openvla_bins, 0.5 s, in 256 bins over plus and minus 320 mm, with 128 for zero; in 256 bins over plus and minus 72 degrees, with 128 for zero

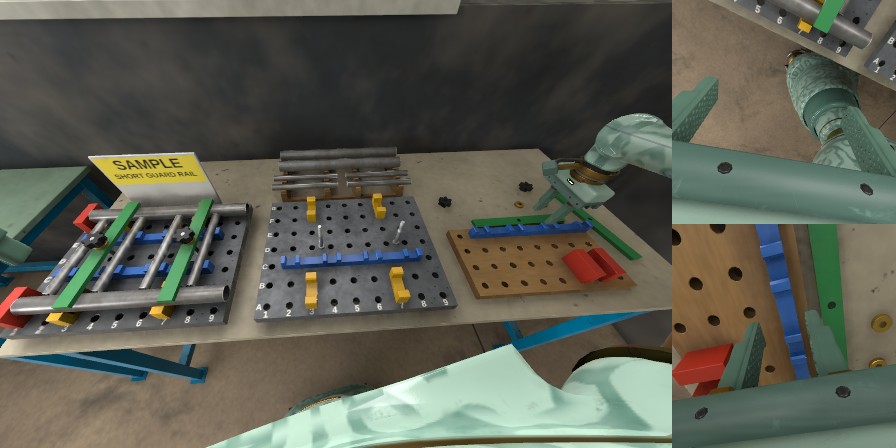R 548 -29 585, -1 63 78, -7 -78 63, 38. L -393 41 221, 1 63 77, 97 -21 16, 110. Base. Head -15 51. Camera 524, 0 -63 -77

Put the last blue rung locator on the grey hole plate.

132 132 135 128 128 128 87 128 128 128 128 128 128 255 128 128 128 128 128
